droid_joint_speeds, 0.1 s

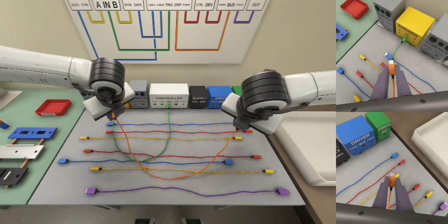R joints 110 47 -112 132 -109 95 -52, 417 -262 128, 35 -35 -87, -70 -71 1, 17. L joints 109 35 -111 119 -105 92 -52, 464 215 128, 34 35 -87, 71 -70 -1, 17. Torso joints 330. Base. Head 0 48. Camera 149 0 497, 67 0 -74, 0 -100 0

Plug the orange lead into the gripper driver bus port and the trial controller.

[0.05, 0.21, -0.24, -0.10, -0.33, -0.52, -0.84, 1.00, -0.14, -0.53, 0.07, -0.28, -0.18, -0.25, -0.33, 1.00, 0.014, 0.000, 0.000, 0.00, 0.00, 0.00]
